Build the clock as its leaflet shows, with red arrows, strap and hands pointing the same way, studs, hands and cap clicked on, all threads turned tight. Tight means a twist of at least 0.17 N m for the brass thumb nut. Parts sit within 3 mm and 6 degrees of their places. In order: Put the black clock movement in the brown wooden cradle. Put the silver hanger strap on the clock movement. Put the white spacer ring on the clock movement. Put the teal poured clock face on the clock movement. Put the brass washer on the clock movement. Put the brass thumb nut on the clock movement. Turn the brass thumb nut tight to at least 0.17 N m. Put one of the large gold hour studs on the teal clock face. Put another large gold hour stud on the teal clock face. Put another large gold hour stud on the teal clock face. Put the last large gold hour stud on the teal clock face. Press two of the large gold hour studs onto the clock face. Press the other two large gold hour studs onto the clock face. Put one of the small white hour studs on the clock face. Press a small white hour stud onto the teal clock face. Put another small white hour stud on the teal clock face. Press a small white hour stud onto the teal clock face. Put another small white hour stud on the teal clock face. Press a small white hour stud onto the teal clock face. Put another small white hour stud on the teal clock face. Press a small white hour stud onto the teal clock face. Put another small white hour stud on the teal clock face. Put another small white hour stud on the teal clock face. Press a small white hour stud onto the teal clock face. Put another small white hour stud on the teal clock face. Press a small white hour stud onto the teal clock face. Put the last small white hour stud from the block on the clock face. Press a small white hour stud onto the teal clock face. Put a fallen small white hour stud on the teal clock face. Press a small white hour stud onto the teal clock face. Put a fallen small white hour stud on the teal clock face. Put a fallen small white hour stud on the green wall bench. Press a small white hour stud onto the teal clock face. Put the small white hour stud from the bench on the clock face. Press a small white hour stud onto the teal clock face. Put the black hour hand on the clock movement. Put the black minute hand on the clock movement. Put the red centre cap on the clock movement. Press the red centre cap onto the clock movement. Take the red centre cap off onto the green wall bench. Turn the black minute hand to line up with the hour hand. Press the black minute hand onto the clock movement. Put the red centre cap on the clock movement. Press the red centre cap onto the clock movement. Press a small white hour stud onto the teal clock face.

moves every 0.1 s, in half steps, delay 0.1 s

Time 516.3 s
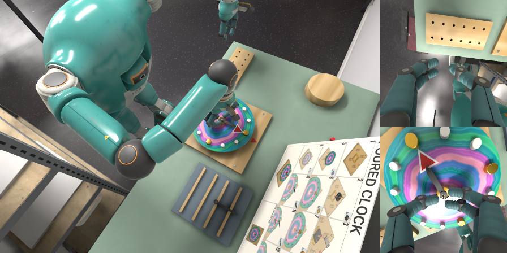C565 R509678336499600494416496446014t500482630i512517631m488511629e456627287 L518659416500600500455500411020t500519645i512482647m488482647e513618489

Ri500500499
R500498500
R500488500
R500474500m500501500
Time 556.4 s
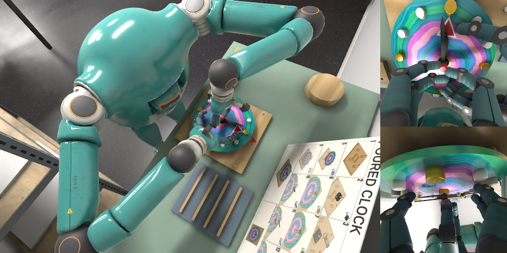C565 R506676330543560567418494557112t500435646i512565646m488564646e425638241 L509672336500600500453500412000t500510632i512488634m488503627e568623380

hold
Rt500501500i500492502
hold
Li500525482m500508494
Ri500492502 L502486500
Rt500502500 L502482500
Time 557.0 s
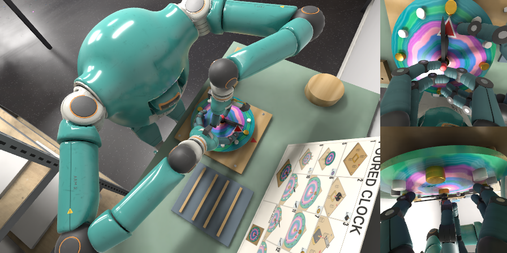C565 R506676330542560568418493557112t500434646i512564647m488564646e425638241 L509672336500600500453500411000t500509632i512488635m488503627e568623380

Lt500480484i500523485
Ri500492502 Lt500484489i500521487m500506497
Lt500487492i500518489m500503499
L500502500t500490495i500516491m500501501
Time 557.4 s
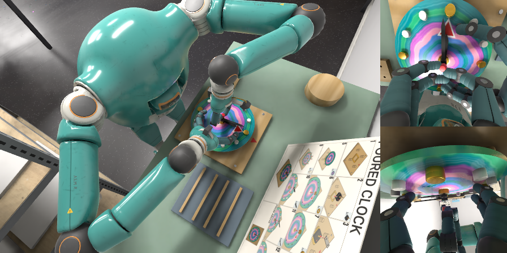C565 R506676330542560568418493557113t500434645i512564647m488564646e425638241 L509670336500600500454500411000t500508630i512488634m488503626e568621380

Rt500503501
Lt500490494m500501500
L504500502
R498518498i500491501 L514492510502500500500
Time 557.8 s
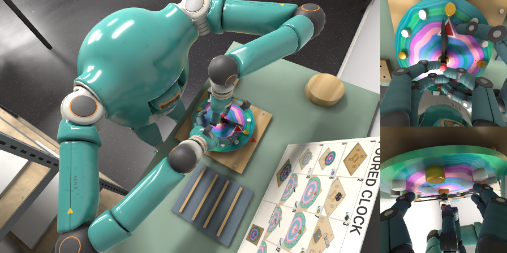C565 R506676330542560568418493557113t500434645i512564647m488564646e425638241 L509670336500600500454500411000t500508631i512488635m488503627e568622380

R498512498 L526486522502500498500
R498508498 L545490539504500496500
R498504498t500504501 L561498555506500496500
L567500561508500494500e517492590
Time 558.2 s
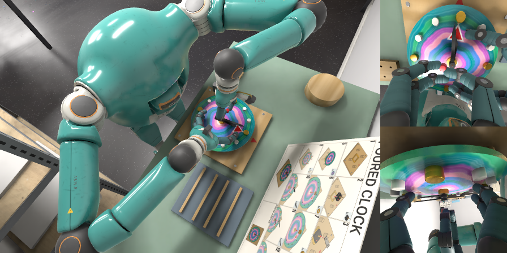C565 R506676330542561567418493557112t500434645i512563647m488564646e425638241 L514668341501600501454502411000t500508631i512488635m488503627e570620387

Rt500504501i500494501 L567500561508500494500e511490592
Ri500496501 L565500561508500494500e505488594
Rt500503501i500497501 L567502561508500494500
Ri500498501 L567502561508500494500
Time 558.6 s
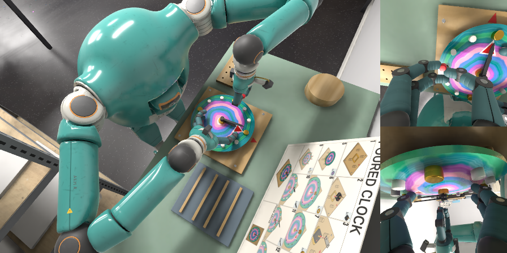C565 R506676330542561567418493557109t500436646i512560647m488564646e425637241 L529668354505600507454508412000t500508631i512488635m488503627e573619408

Rt500502501i500499501 L567502561506500496500
L563508557506500496500
Rt500501500i500500501 L553518549506500496500
Ri500501500 L536530533504500496500
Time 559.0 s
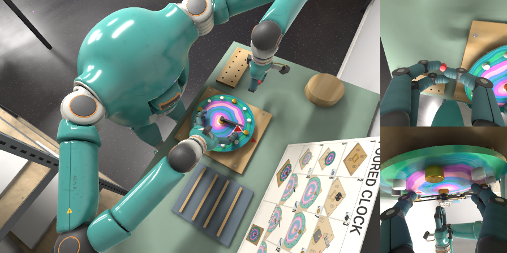C565 R506676330542561567418493557108t500437646i512560647m488564646e425637241 L543668368509599511454514412000t500508631i512488635m488503627e570617428

Rt500501500 L522540520
Rt500499500i500502500 L512542512
Ri500502499 L508540508
Ri500503499 L508540508
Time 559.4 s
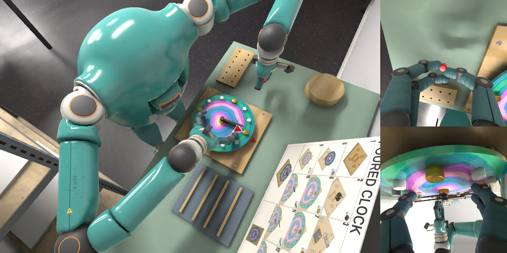C565 R506676330542561567418493557108t500437646i512561648m488564646e425637241 L549676373510599513455516412000t500508631i512488635m488503627e568618436

Ri500503499 L510540508
Ri500503499 L508534508
Rt500498499i500503499 L506528506
L504518504
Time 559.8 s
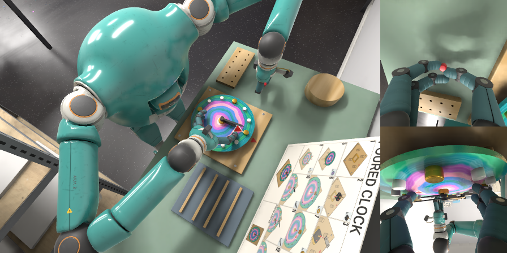C565 R506676330542562567418493557110t500436646i512563647m488564646e425637241 L551684375511599513455516412000t500508631i512488635m488503627e568621438

Ri500502500
hold
Rt500498500
Lt500490494i500517489
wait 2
L500506498
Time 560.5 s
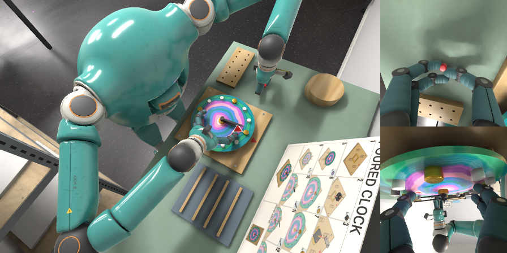C565 R506676330542562567418493557111t500436646i512565647m488564646e425637241 L551687375511599513455516412000t500508631i512488635m488503627e568621438

Rt500498499 L500512500
Rt500497499i500499500 L500514500
L500512500
L500508500
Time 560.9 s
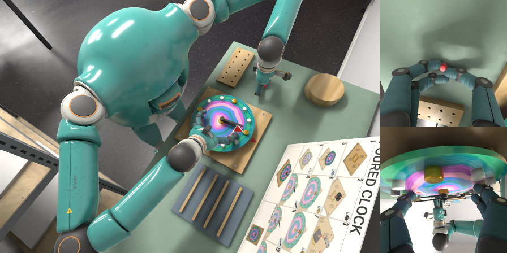C565 R506676330542562567418493557112t500435645i512565647m488564646e425637241 L551688375511599513455516412000t500508631i512488635m488503627e568622438

Rt500498500 Lm500502499
Lt500488493i500519488m500503499
Lt500486491i500521486m500505497
Lt500484489i500522485m500506496
Lt500483488i500523484m500507495
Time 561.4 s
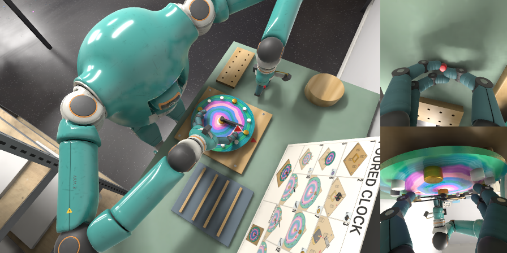C565 R506676330542562567418493557112t500435645i512565646m488564646e425637241 L551689375511599513455516412000t500508630i512488634m488504627e568623438

Lt500481487i500524483m500508495
Ri500499500
Lt500486491i500519488m500506496
L500502500t500495498i500507497m500502499
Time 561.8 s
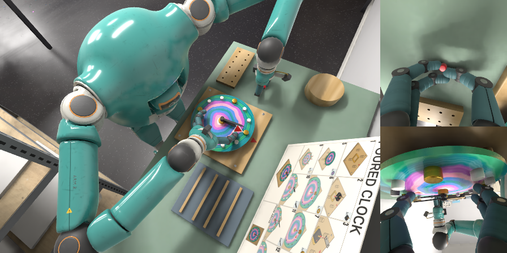C565 R506676330542562567418493557112t500435645i512565646m488564646e425637241 L551689375511599513455516412000t500508630i512488634m488504627e568623438

Ri500498501 Lt500501500i500499500m500499500
Rt500499500 Lt500502500i500499500m500498500
L502502500t500504500i500498500m500496500
Lt500505500i500497499m500495500
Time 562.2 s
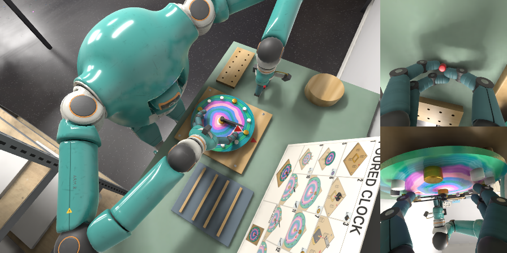C565 R506676330542561567418493557112t500435646i512564647m488564646e425637241 L551689375511599513455516412000t500509630i512486634m488503626e568623438

L502500502t500511502i500492498m500484503
Lt500509501i500493496m500483504
L500498500t500507501i500498497m500484504
L500492498t500504500i500502498
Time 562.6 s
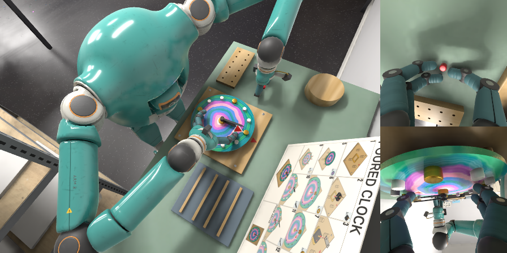C565 R506676330542562567418493557112t500435646i512564647m488564646e425637241 L552689375511599513455516412015t500517630i512479631m488490629e568623438

L500486498t500503500i500503500
L502482500494500504500t500501500
Ri500497500 L502482500490500510500t500499500
L500484502488500512500t500499500
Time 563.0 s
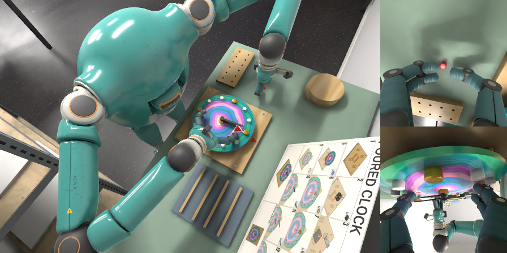C565 R506676330542562567418493557112t500435646i512565647m488564646e425637241 L552686375509599510454513412020t500520630i512482631m488483630e567621440

L502488502488500508500
L502494500
L500500500498500502500
hold
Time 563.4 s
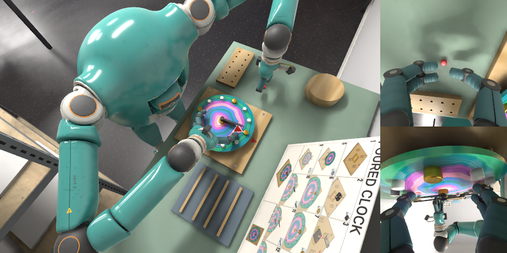C565 R506676330542562567418493557112t500435646i512563646m488564646e425637241 L551684375504600504454505411019t500519630i512482631m488483630e564617446

Rt500499499 L502500500
hold
Ri500499501
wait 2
L488480488t500501500i500499500m500498501
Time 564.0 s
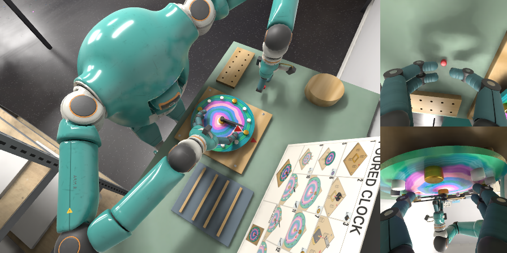C565 R506676330542562567418493557112t500435645i512564647m488564646e425637241 L552684375503600504454505411019t500519630i512482631m488483630e564617446

L476458476
L465442465e519494452
Rt500500501 L457440459
L445456449
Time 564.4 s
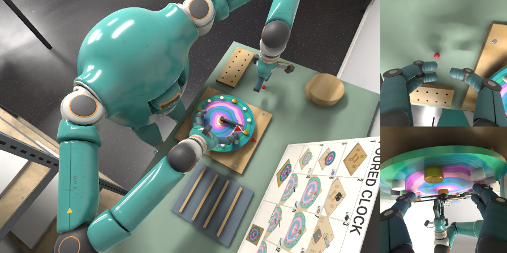C565 R506676330542562567418493557112t500435645i512564647m488564646e425637241 L547676371503600504454505411021t500520630i512481631m488482631e566617440

L435478439500502502500
L429492433498502504500
Ri500499500 L427500433498502504500
L427504433498502502500e504506378
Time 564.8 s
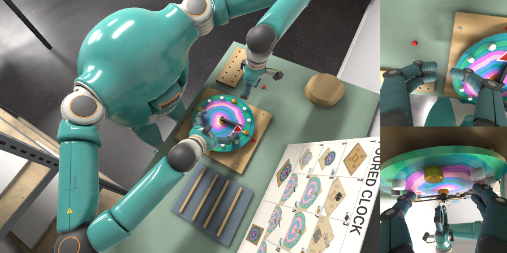C565 R506676330542562567418493557111t500435646i512564647m488564646e425637241 L533669358502600503453504412021t500520630i512481631m488482631e572619419

L427504431496502502500
L429502433496502502500
L431502437
Rt500499499 L447502451498502502500
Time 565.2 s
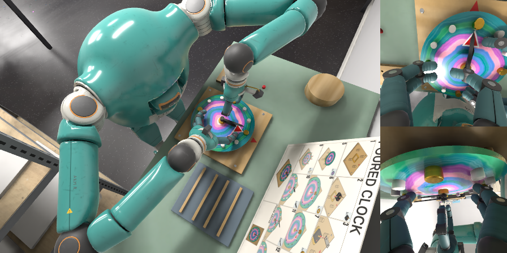C565 R506676330542562567418493558111t500435646i512564647m488564646e425637241 L517670343501600501452502413021t500520630i512481631m488482631e572621392

L466502469
L484500484
hold
hold
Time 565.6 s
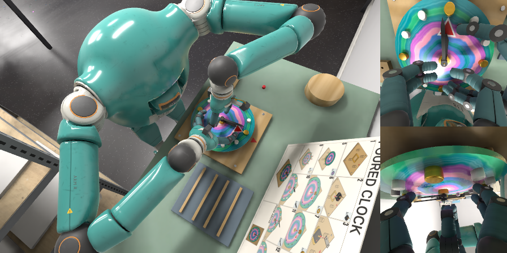C565 R506676330542562567418493557112t500435645i512564647m488564646e425637241 L509670336500600501451501413021t500520630i512481631m488482631e568621380

Rt500499500
hold
hold
L502514500
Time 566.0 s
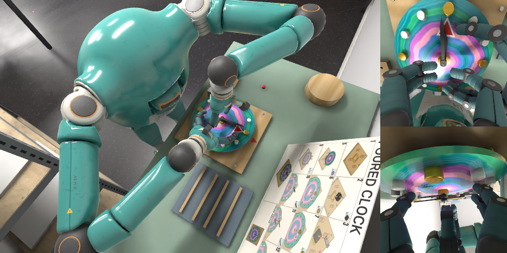C565 R506676330542562567418493557112t500435645i512564647m488564646e425637241 L509670336500600500451500413021t500520630i512481631m488482631e568621380

L502528502
L502528502500502500500
L502522500
L500512500
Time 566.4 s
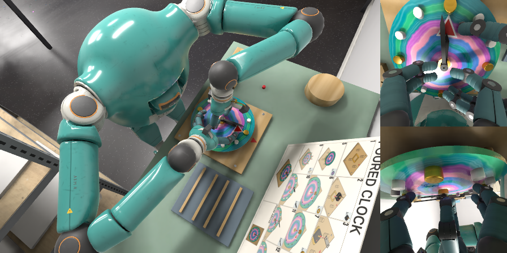C565 R506676330542562567418493557112t500435645i512564647m488564646e425637241 L509675336500600500450500413021t500520630i512481631m488482631e568624380

Rt500499501 L500506500
hold
hold
hold
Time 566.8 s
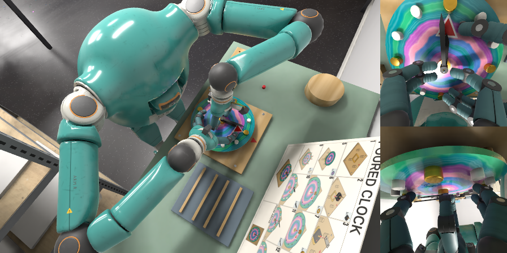C565 R506676330542562567418493557111t500435646i512564647m488564646e425637241 L509676336500600500450500413021t500520630i512481631m488482631e569625380

R502510500i500499500 Lt500494500i500505500m500505500
R502514500t500499499i500500499
R502518500i500499500 Li500505500m500506500
R500522500 Lt500497500i500506500m500506500
R500522500 Lt500497500i500506500m500506500
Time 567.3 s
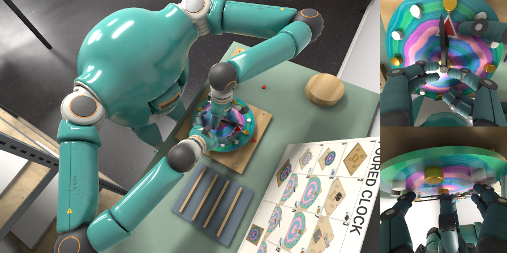C565 R506677330543561567419494558112t500435646i512565646m488564646e425638241 L509676336500600500450500413012t500514630i512486631m488486631e569625380

Li500506500m500506500
Ri500498502 Lt500502499i500500499m500506499
L502500498t500498497i500504497m500502498
Lt500490493i500510494m500506495
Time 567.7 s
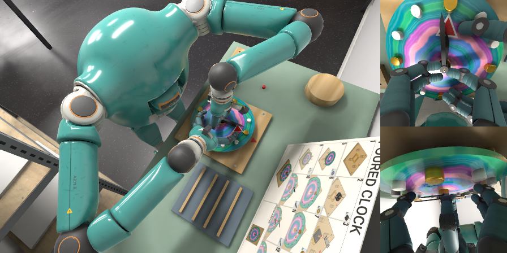C565 R506677330543561567418494558112t500435645i512565646m488564646e425638241 L509676336500600500450500413006t500513630i512488632m488493631e569625380

Lt500484490i500515492m500510493
Ri500497501 Lt500488493i500513493m500507496
Lt500487492i500515492m500505498
Lt500487491i500516491
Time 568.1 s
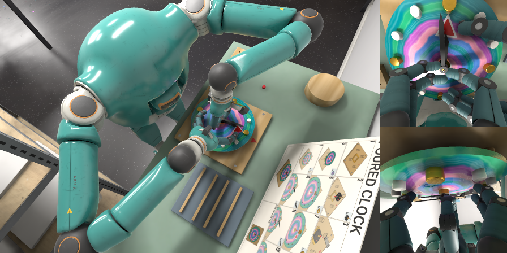C565 R506676330542561567418493557112t500435645i512565646m488564646e425638241 L509676336500600500450500413001t500512629i512487632m488501625e569625380

Rt500498500 Lt500486491i500517491m500503499
Lt500485491
Ri500497502 L502496500t500484490i500519490m500504498
L502490500t500483488i500520488m500505497
Lt500482487i500521487m500506496
Lt500481485i500523485m500507495
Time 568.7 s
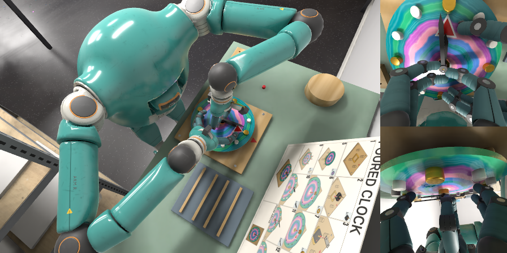C565 R506676330542561568418493557112t500435645i512565647m488564646e425638241 L509675336500600501450501413000t500511631i512487633m488502626e568625380

Ri500496501
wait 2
L504490502
Ri500496501 L504488502
hold
Lt500480484i500523483m500507495
L502490500
hold
Ri500495501
hold
Rt500497500
L502488500
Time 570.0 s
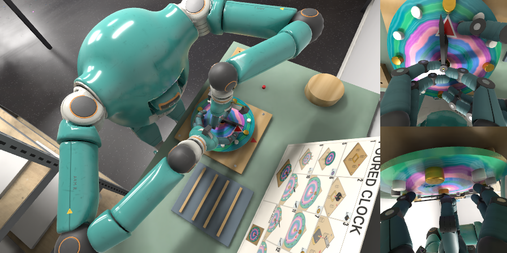C565 R506676330542561567418493557112t500435646i512564646m488564646e425638241 L509675336500600501450501413000t500511631i512488634m488503626e568625380

L502486500
Lt500479484i500524482m500507495
L504486500
Rt500498499
Ri500495502
hold
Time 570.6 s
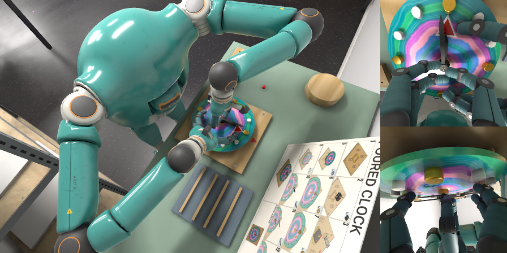C565 R506676330542561567418493557112t500435646i512564646m488564646e425638241 L509675336500600501450501413000t500511632i512488635m488503627e568625380

hold
L504486500
L504484500
Lt500478482i500523484m500508494
Rt500498500
hold
Ri500494502
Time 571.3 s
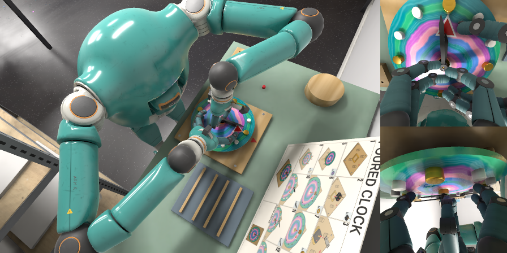C565 R506676330542561568418493557112t500435645i512564647m488564646e425638241 L509674336500600501450501413000t500511633i512488635m488504627e568624380

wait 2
L504482500
L504480500
Rt500498500 Lt500478481i500525483m500508494
hold
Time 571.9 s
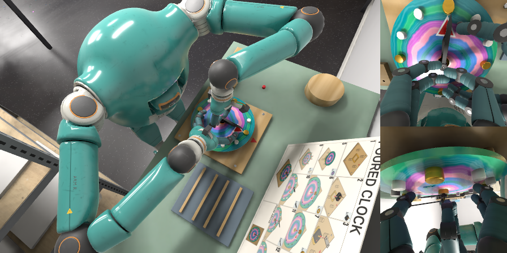C565 R506676330542561567418493557112t500435645i512564647m488564646e425638241 L509672336500600500450500413000t500509631i512489634m488504627e568623380

hold
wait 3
Rt500499500 L504502500
hold
Ri500495501
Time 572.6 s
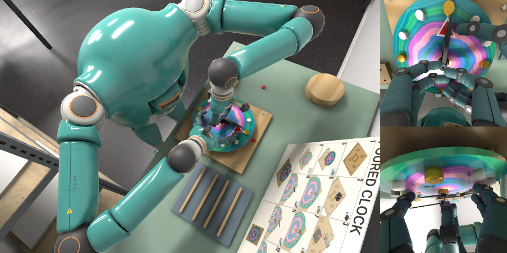C565 R506676330542561568418493557112t500435645i512564647m488564646e425638241 L509672336500600500450500413000t500509631i512489634m488504627e568623380

L504500500
hold
R500520500 L504500500500498500500
R500516500 L504500498500494500500
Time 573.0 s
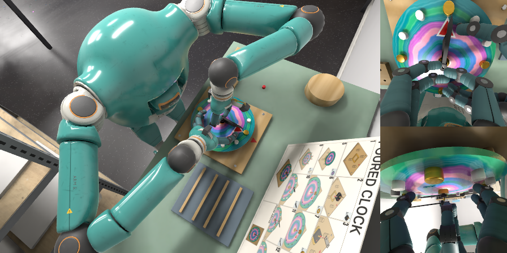C565 R506676330542561567418493557112t500435645i512564646m488564646e425638241 L509672336500600500450500413000t500509631i512489634m488504627e568623380

R502510500 L502500498500490500500
R502506498 L502500500500488500500
R502504498 L502504500t500480485i500524485e502494504
Rt500500501 L502508500500496500500
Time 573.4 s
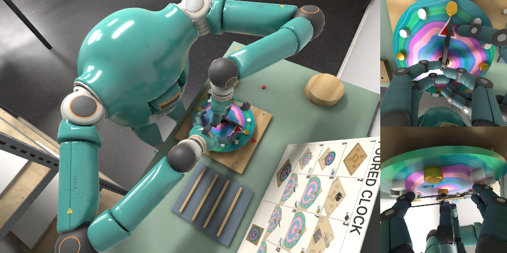C565 R506676330542561567418493557112t500434645i512563647m488564646e425638241 L509672336500600500456500410000t500508630i512489634m488504626e568623380

L502510500
Rt500501500i500497501 L502510500
Rt500500499 L502512500
Ri500498500 L502516500
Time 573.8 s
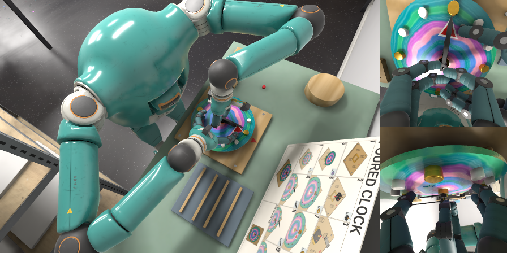C565 R506676330542562567418493557111t500435646i512562647m488564646e425638241 L509673335500600500457500410000t500508630i512489635m488504626e568622380

Ri500498500
Ri500499500 L504508502
L504508500500500502500
hold
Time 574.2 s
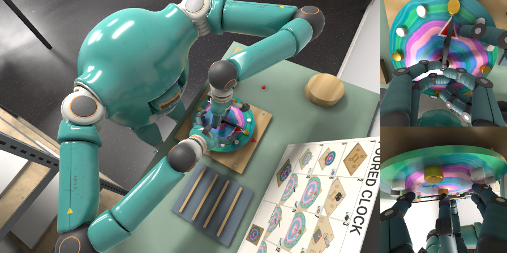C565 R506676330542562567418493557111t500435645i512562647m488564646e425638241 L509674335500600500457500410000t500508630i512489634m488504626e568623380

Ri500500501
hold
Ri500501500
Rt500501500
hold
L504508500500498500500
Ri500501499 L504508500500494500500
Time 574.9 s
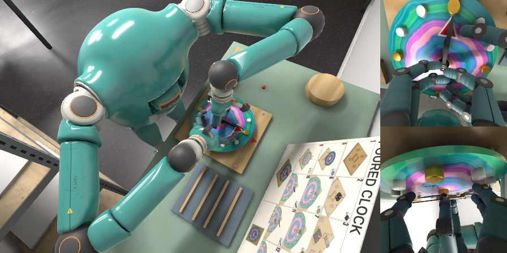C565 R506676330542561567418493557111t500435645i512563647m488564646e425638241 L509674335500600500457500410000t500508630i512489634m488504626e568623380

L504510500500492500500
Ri500502499 L504516500
Rt500500501 L504518500
L504518502502500502500
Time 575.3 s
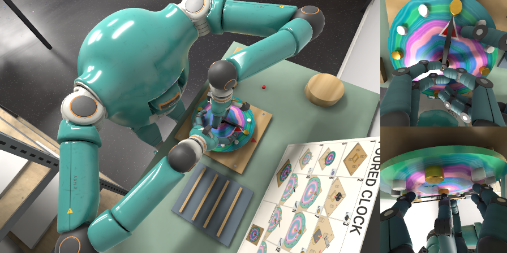C565 R506676330542562567418493557111t500435645i512563646m488564646e425638241 L509674335501600499461500408000t500508630i512489634m488504626e568623380

Ri500501500
hold
hold
Ri500500501
Ri500499501
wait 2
Rt500501499 L504520502
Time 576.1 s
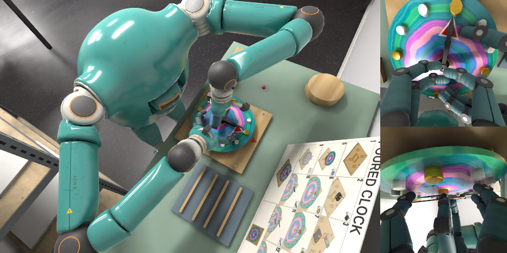C565 R506676330542562567418493557112t500435646i512565647m488564646e425638241 L509674335501600499461500408000t500508630i512489633m488505626e568623380

L504522502502498502500
L504524502
Rt500501500 L504526502
hold
Ri500498500
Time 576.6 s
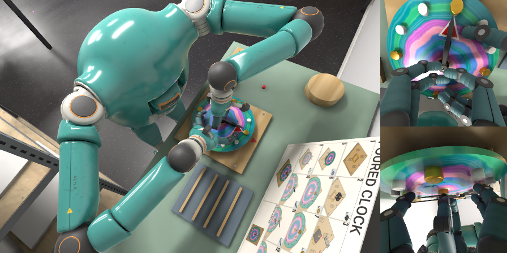C565 R506676330542562567418493557112t500435645i512565647m488564646e425638241 L509675335501600499461500408000t500508629i512489631m488505626e568624380

Rt500501501
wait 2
L504526502
L504530502
L504532502
L504532502
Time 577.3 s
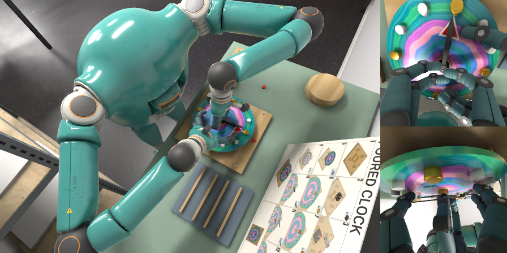C565 R506676330542562567418493558112t500434645i512564646m488564646e425638241 L509675335501600499461500408000t500508629i512488630m488505625e568624380

L504532502
Rt500502500
L504532502
hold
Rt500502501
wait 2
L504526502
L504518502
L504512502
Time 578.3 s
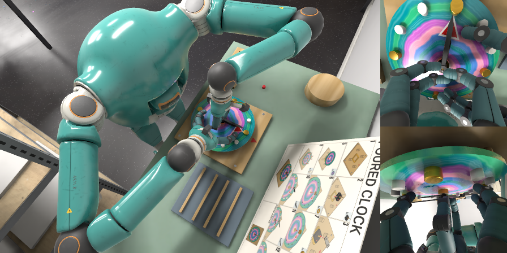C565 R506676330542562567419493558112t500435646i512564646m488564646e425638241 L509675335501600499461500408000t500508628i512488630m488505625e568624380

L504506502
Ri500498501 L504502502500502502500
L504500502
L504502502
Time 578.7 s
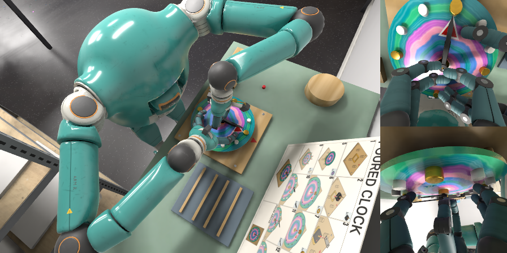C565 R506676330542562567419493558111t500435646i512564647m488564646e425638241 L509674335500600500461500408000t500508630i512489633m488505626e568624380

hold
Rt500501500
Li500524484
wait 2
Lt500489493i500513493m500504498
Ri500498500 Lt500500501i500501500m500501500
